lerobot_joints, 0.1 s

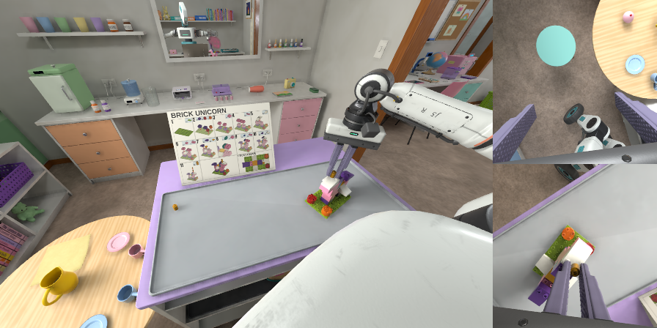R joints 103 105 -91 116 -88 102 72, 281 -509 164, 0 0 -100, 88 48 0, 15. L joints -51 70 74 121 -90 114 -111, 255 500 179, 0 0 -100, 84 -55 0, 128. Torso joints 330. Base. Head -37 40. Camera 138 -51 528, 61 -46 -65, -60 -80 0
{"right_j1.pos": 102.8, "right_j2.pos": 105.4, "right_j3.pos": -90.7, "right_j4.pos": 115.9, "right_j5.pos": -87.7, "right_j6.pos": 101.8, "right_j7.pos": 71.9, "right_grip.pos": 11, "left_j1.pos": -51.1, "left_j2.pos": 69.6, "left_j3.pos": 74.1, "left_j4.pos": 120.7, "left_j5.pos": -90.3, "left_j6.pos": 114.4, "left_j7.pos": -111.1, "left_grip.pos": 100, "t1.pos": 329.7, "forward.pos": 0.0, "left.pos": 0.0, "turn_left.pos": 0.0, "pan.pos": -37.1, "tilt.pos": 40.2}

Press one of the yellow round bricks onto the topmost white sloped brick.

{"right_j1.pos": 102.7, "right_j2.pos": 105.4, "right_j3.pos": -90.8, "right_j4.pos": 116.0, "right_j5.pos": -87.8, "right_j6.pos": 101.7, "right_j7.pos": 71.9, "right_grip.pos": 19, "left_j1.pos": -51.0, "left_j2.pos": 69.7, "left_j3.pos": 74.2, "left_j4.pos": 120.7, "left_j5.pos": -90.2, "left_j6.pos": 114.5, "left_j7.pos": -111.0, "left_grip.pos": 100, "t1.pos": 329.5, "forward.pos": -0.1, "left.pos": 0.0, "turn_left.pos": 0.0, "pan.pos": -37.0, "tilt.pos": 40.2}
